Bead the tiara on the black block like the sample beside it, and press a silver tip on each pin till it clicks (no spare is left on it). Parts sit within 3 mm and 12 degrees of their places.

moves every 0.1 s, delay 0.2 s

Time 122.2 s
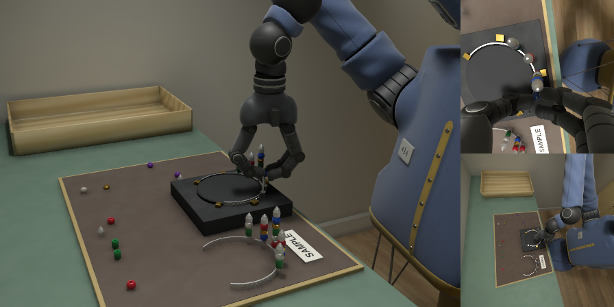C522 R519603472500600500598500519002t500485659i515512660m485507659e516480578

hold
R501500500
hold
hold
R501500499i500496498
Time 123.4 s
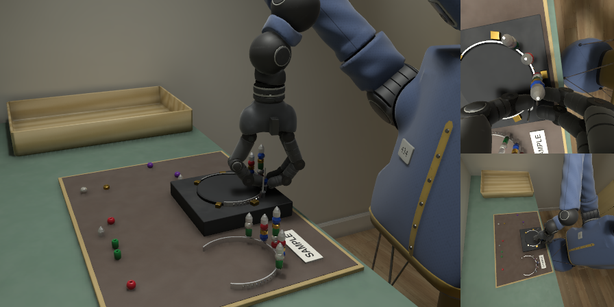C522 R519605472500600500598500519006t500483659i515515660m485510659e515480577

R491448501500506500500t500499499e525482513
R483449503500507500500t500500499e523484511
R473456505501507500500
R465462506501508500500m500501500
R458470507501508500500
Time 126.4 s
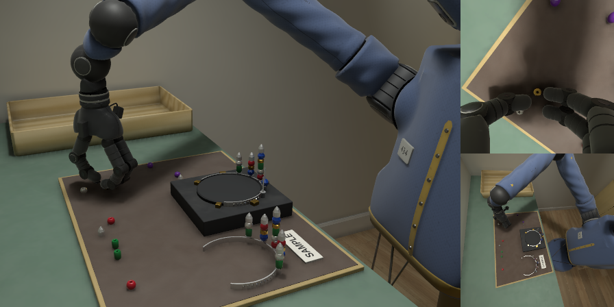C522 R431614490500600500589500455017t500479658i515519660m485519660e498499575

R501510499t500504500i500495499m500496500
R501511499t500505500m500495500
R501506499i500495500m500495500
R501502499t500504500i500495500m500495500
Ri500495500m500495500
Rt500503500i500495500m500495500
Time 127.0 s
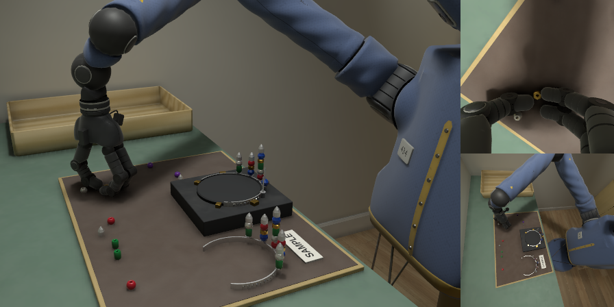C522 R431618490500600500589500455009t500483658i515514660m485515660e497501575

R501501500t500498500i500501500m500495500
Rt500500499i500499500m500500499
Rt500502499i500498499m500500499
Rt500503499
hold
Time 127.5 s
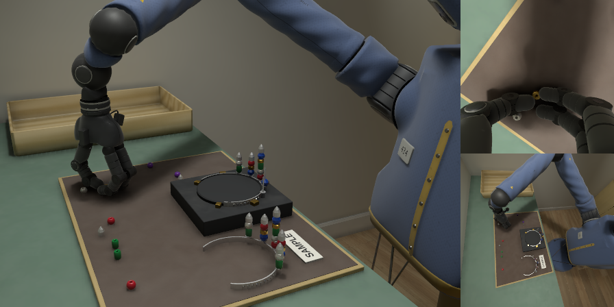C522 R431618490500600500589500455003t500484658i515512660m485509660e497501575

R501499500i500497499m500499500
R502492500
R505482499
R515469496500498500500
R525462494500496500500e516479502
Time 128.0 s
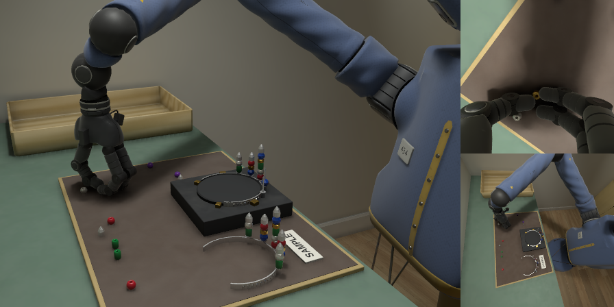C522 R431617490500600500589500455003t500485658i515512660m485509659e497501575

R534461492500493500500e520476503
R539465491500492500500e519478504
R542469491501491500500
R543471490501490499500
R545473490500490499500
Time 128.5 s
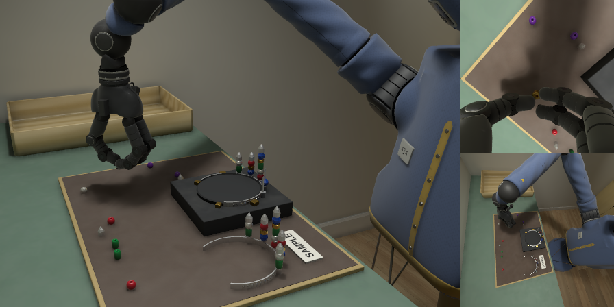C522 R445600487499600499593500463002t500485658i515512660m485509659e506490578

R546475489500491499500e517484507
R547477490500491499500e517485505
R548479489500490499500e516486504
R549481489500490499500e515488505
R550483488500491499500e513489504
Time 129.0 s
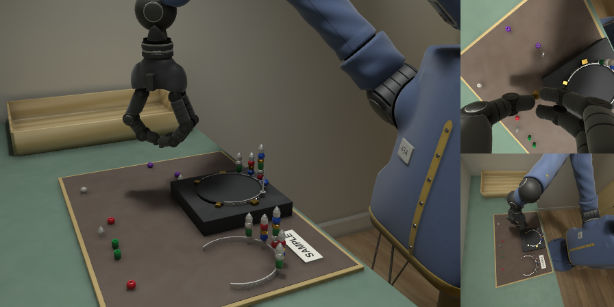C522 R468587482499600500598501479002t500485658i515512660m485509659e517480581

R551486488500491499500e512491503
R551490488500491499500e510492502
R551494488500490499500e508494501
R551499488500490499500e504497500
R550509489500490499500e499501498
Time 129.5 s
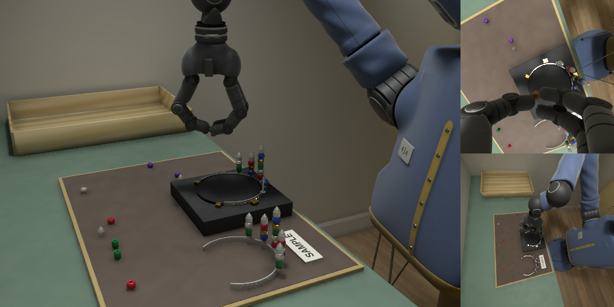C522 R494579477499600500600501496002t500485658i515512660m485509659e525473583

R545519490500491498500e493504496
R533527492500492498500
R520529494500492499500
R510524497499494499500
R505515498499496499500
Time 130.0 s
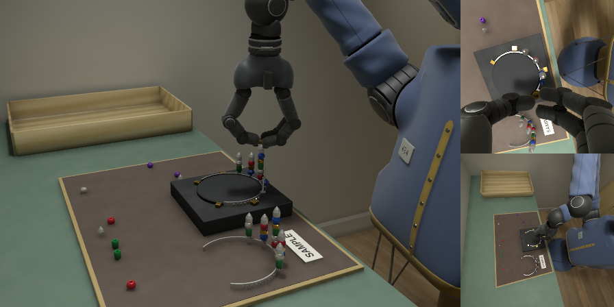C522 R517586472499600500599501513002t500485658i515512660m485509659e525473580

R502506499
R501501499
hold
hold
R501503500
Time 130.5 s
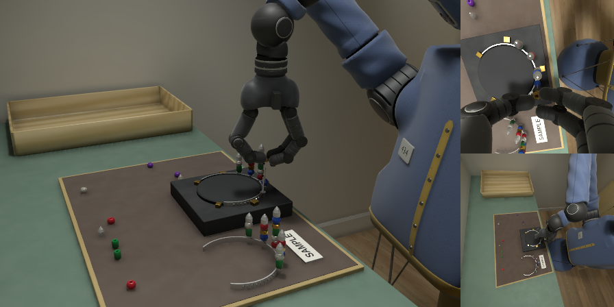C522 R519593471500600500598500519002t500485658i515512660m485509659e521476579

R501506502
R501508501
R501507500
R501506500e498502499
R501506500
R501508500
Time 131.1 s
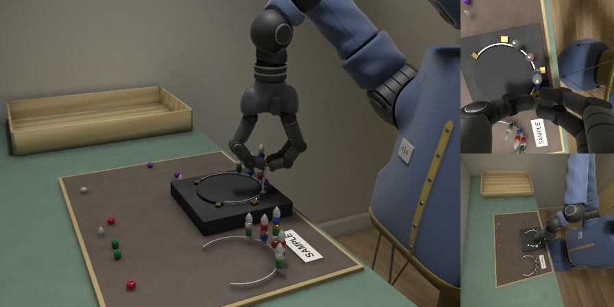C522 R519597472500600500598500519002t500485658i515512660m485509659e519478579

R501511499
R501512499
R502510499
R501505499
R501501500
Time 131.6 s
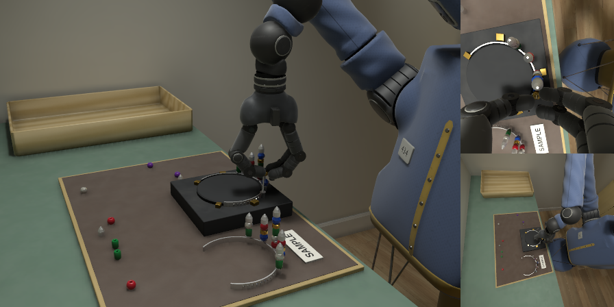C522 R519602472500600500598500519002t500485658i515512660m485509659e516479577

hold
hold
Ri500498500
R501500499t500501500i500499500
R501499499t500499500i500501500m500501500
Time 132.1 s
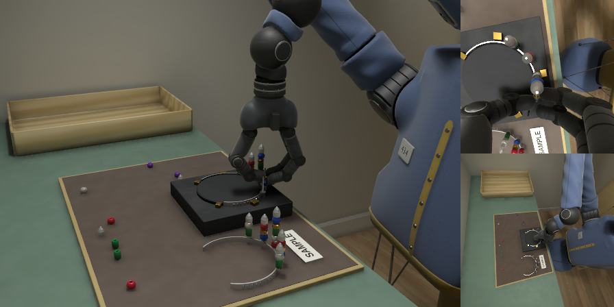C522 R519603472500600500598500519002t500485658i515512660m485509659e515480577

R501496499t500498500i500502500m500503500
R502488499t500496500i500504500m500504500
R501479499t500495500i500505500m500505500e512491506
R498464499i500505500m500507501e519485508
R494453498m500506501e522483509
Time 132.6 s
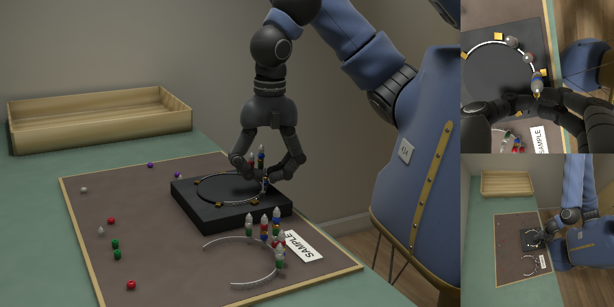C522 R519602472500600500598500519007t500483659i515514660m485511659e516480578

R483452495e519485503
R471458491m500502500e515488495
R459472487e506493486
R452486485m500501500e497498479
R448500485e489504476
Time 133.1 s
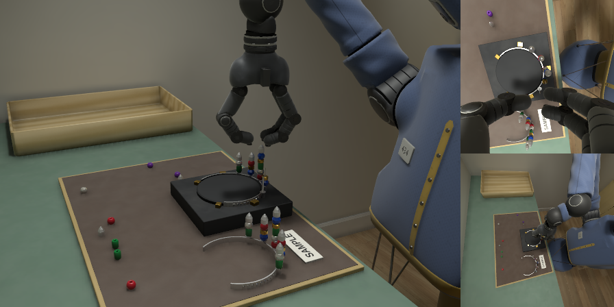C522 R512581470500600499598500519017t500479658i515519660m485518660e526472580

R447509486e485508475
R448516486e481511474
R450520486e480514474
R452524486e478517474
R453527486e477519474
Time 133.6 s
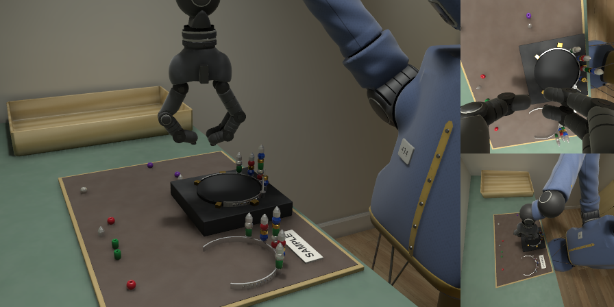C522 R485581463501600500598499519017t500479659i515519660m485519660e521473567

R455529487e477521475
R456532488e476523475
R458535488e476525476
R460537488
R468536490
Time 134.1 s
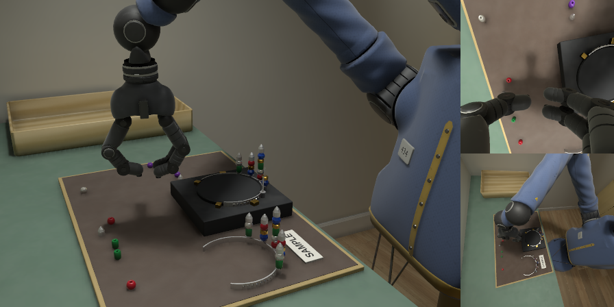C522 R460595456501600500598499519017t500479659i515519660m485519660e510483554

R477532493
R487524496
R495515498
R499506498
hold
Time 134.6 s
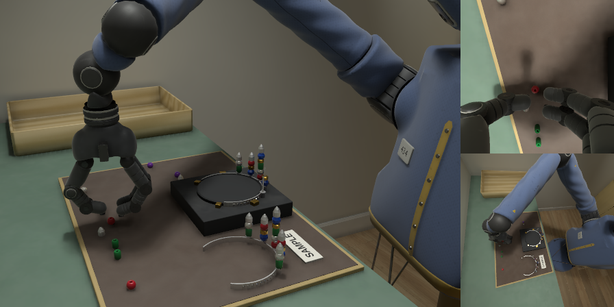C522 R445611452501600500598499519017t500479659i515519660m485519660e501494545

hold
hold
R501506500
R501511500t500505500i500496500m500496500
R501511500i500495500m500495500
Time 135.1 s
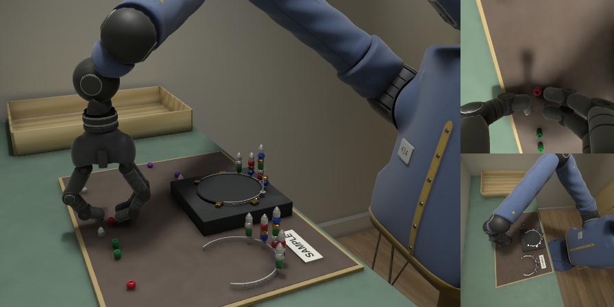C522 R444614452500600500598500519017t500479659i515519660m485519660e500495545

R501506499t500505500i500495500m500495500
R501502499t500504500i500495500m500495500
Ri500495500m500495500
Rt500498500i500499500m500495500
Rm500495500
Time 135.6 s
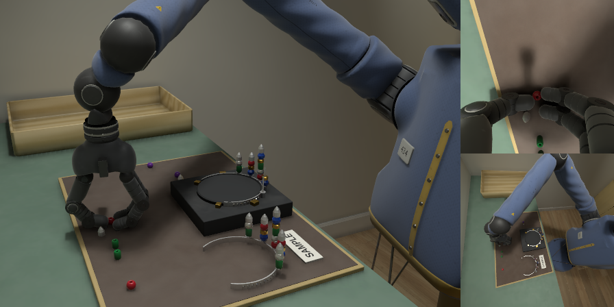C522 R444618452500600500598500519007t500485659i515514660m485513660e498497545

Rt500501499i500498499m500500499
Rt500504499i500497499m500500499
R501499500t500505498i500496498m500500498
R503492500m500499499
R506482501i500495499e507491501
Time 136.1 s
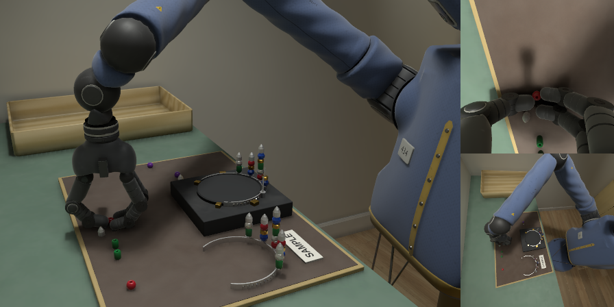C522 R444618452500600500598500519004t500485658i515514660m485509659e498498545

R515470503e513483506
R526464506i500495498m500499500e516479513
R534463508t500503499e517478518
R538465509
R540468509
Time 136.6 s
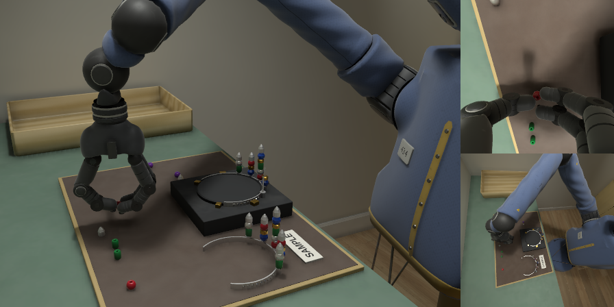C522 R450608453500600500598500519002t500486658i515513660m485508658e504491548

R541470510
R543472510
R545474510e519484520
R546476511e519485519
R547478511e517487520
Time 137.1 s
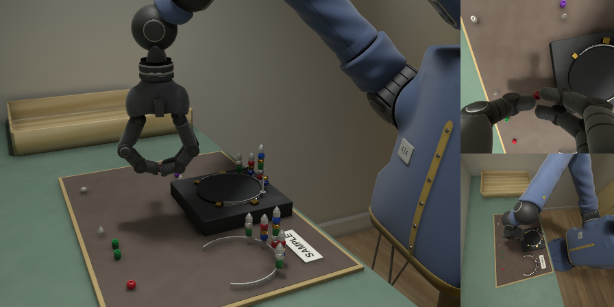C522 R468593458499600499598501519001t500486658i515513660m485507658e513480561

R548481511e515489521
R548484511
R549488512
R550494512
R549505511e504500517
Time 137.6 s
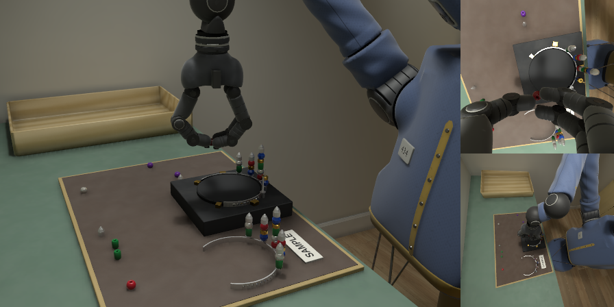C522 R494581465499600499598501519001t500486658i515513660m485507658e523473572

R544516510e499504512
R532525507e491509506
R520529503
R509524501
R504515500
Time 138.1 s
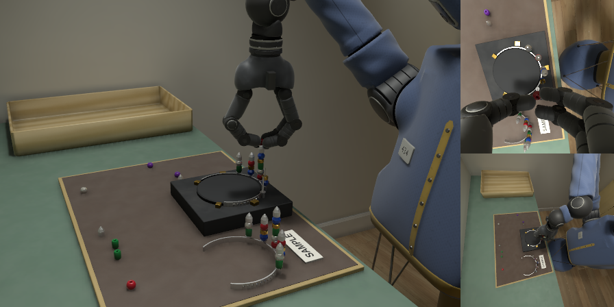C522 R517586471499600500598501519001t500486658i515513660m485507658e525473580

hold
R502501499
hold
hold
R500502500
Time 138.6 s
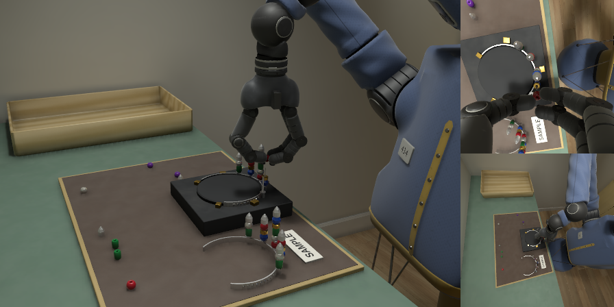C522 R519593471500600500598500519001t500486658i515513660m485507658e521476579

R499506501
R500507501
R501507500
R501506500
R501506500
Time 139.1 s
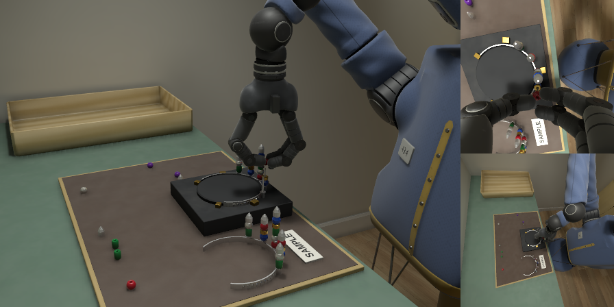C522 R519596472500600500598500519001t500486658i515513660m485507658e519477579

R501506500
R501507499e498502498
R501507499
R501505499
R501503499
